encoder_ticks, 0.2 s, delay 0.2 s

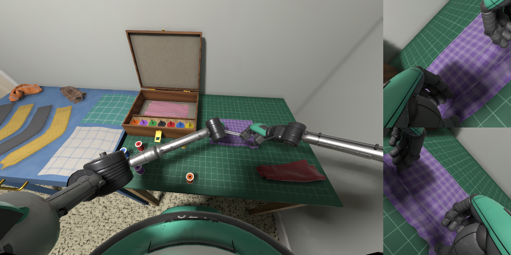R joints 63 76 -93 113 38 -32 50, 443 -284 16, 0 2 -100, 97 24 1, 28, tips 15 26 124, 21 69 126, 4 68 125, -13 69 122, -28 71 109. L joints 44 5 -70 86 10 -73 55, 458 -126 17, -1 -1 -100, -96 29 1, 28, tips 15 -25 124, 21 -68 125, 4 -68 126, -13 -69 122, -27 -71 109. Torso joints 301. Base. Head 0 48. Camera 108 0 549, 61 0 -79, 0 -100 0
2765,2918,987,3329,2486,1687,2613,28,15,26,124,21,69,126,4,68,125,-13,69,122,-28,71,109,2547,2107,1254,3023,2163,1223,2674,28,15,-25,124,21,-68,125,4,-68,126,-13,-69,122,-27,-71,109,301,0,0,2048,2048,2595

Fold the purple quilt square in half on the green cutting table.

2766,2915,987,3326,2489,1687,2609,28,15,25,124,21,68,126,4,69,126,-13,69,121,-28,71,109,2548,2105,1255,3020,2164,1224,2673,28,15,-26,125,21,-68,126,4,-68,125,-13,-68,122,-27,-71,109,301,0,0,2048,2047,2595
